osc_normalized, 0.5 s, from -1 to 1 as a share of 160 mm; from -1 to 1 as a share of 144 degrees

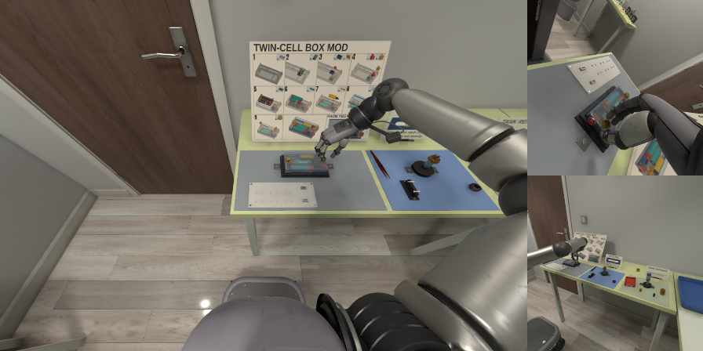R 483 -192 58, -1 -2 -100, -11 99 -2, 16, tips 13 25 104, 20 54 105, 5 54 105, -8 34 55. Base. Camera 123 -1 457, 58 1 -82, 1 -100 0

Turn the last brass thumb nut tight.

[0.004, 0.023, -0.068, 0.014, 0.006, 0.165, 0.58, 0.000, 0.000, 0.000, 0.000, 0.000, 0.000, 0.000, 0.000, 0.000, 0.000, 0.000, 0.000, 0.000, 0.000, 0.000]
